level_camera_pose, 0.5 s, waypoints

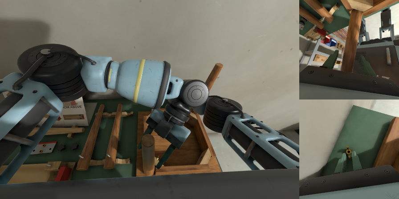R 154 587 504, 38 87 31, 62 1 -79, 18. L 2 337 87, -50 66 -55, 74 0 -67, 64. Base. Camera 613, 0 75 66, 100 0 0
R538647376538587531562501421018 L501584272450566445574500433064 B500500500

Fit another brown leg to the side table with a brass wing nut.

R539647376545582536562500421018
